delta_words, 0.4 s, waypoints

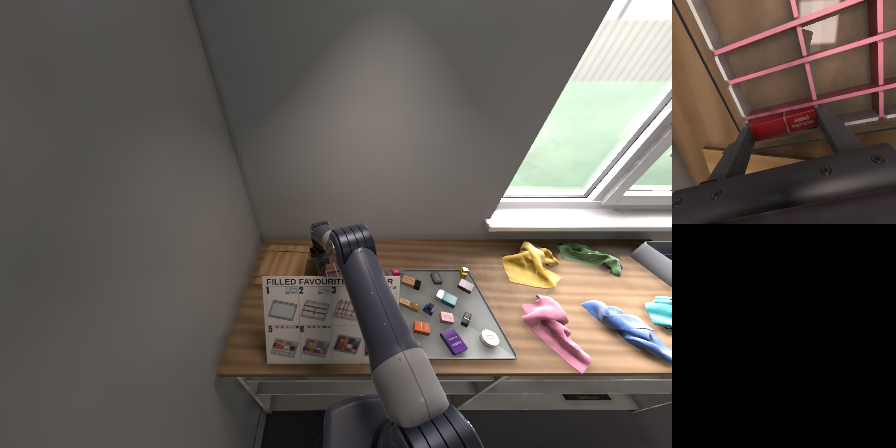R -67 785 661, -5 99 13, 25 14 -96, 74. Base. Camera 825, 0 64 77, 100 0 0

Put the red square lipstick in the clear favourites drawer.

R up 9 near 1 tipaway 0 open 15 B500500500
